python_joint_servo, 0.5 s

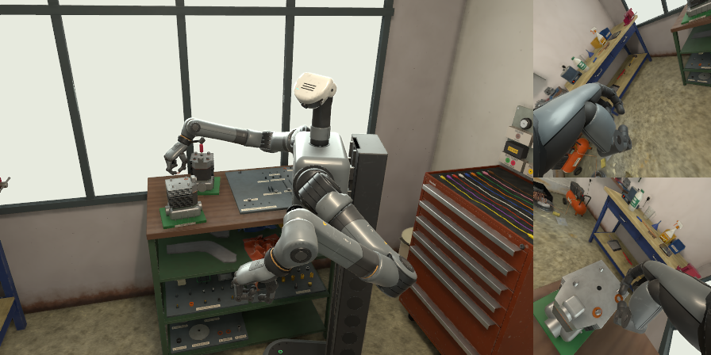R joints 36 61 -19 87 82 -73 -24, 642 -355 201, -1 -1 -100, 75 66 -2, 3, tips 17 32 108, 25 58 109, 6 45 65, -13 42 58. L joints -48 37 78 139 98 -92 -19, 221 510 284, 0 0 -100, -98 19 0, 10, tips 18 -28 107, 26 -65 109, 6 -44 75, -13 -40 67. Torso joints 726. Camera 156 1247 957, 5 -90 -43, -100 -6 2
right.servo_j([0.628, 1.064, -0.327, 1.520, 1.434, -1.270, -0.423])
right.gripper.move(0.003)
right.move_thumb(0.017, 0.032, 0.108)
right.move_index(0.025, 0.058, 0.109)
right.move_middle(0.006, 0.045, 0.065)
right.move_ring(-0.013, 0.042, 0.058)
left.servo_j([-0.831, 0.645, 1.353, 2.419, 1.717, -1.612, -0.340])
left.gripper.move(0.010)
left.move_thumb(0.018, -0.028, 0.107)
left.move_index(0.026, -0.065, 0.109)
left.move_middle(0.006, -0.044, 0.075)
left.move_ring(-0.013, -0.040, 0.067)
torso.move(0.726)

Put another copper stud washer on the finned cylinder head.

right.servo_j([0.713, 0.973, -0.399, 1.418, 1.374, -1.242, -0.433])
right.gripper.move(0.000)
right.move_thumb(0.018, 0.036, 0.106)
right.move_index(0.025, 0.055, 0.108)
right.move_ring(-0.013, 0.041, 0.059)
left.servo_j([-0.830, 0.647, 1.351, 2.416, 1.716, -1.611, -0.340])
left.move_thumb(0.018, -0.028, 0.108)
left.move_index(0.025, -0.065, 0.109)
left.move_middle(0.006, -0.044, 0.074)
